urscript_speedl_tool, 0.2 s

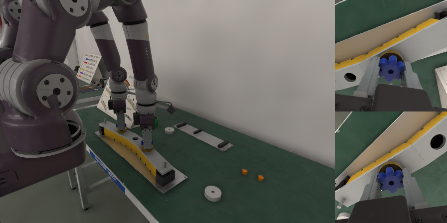R -68 362 605, 0 100 0, -19 0 98, 39. L -195 363 746, 0 100 0, -19 0 98, 39. Base. Camera 453, 1 37 93, 100 -2 0

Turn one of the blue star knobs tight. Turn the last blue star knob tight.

speedl(in_tool([0.002, -0.003, -0.001, 0.01, 0.00, 0.61]), a=5) # right
rq_move(176) # right
speedl(in_tool([0.000, 0.000, 0.000, -0.01, 0.00, 0.61]), a=5) # left
rq_move(176) # left
set_base([0.000, 0.000, 0.00])
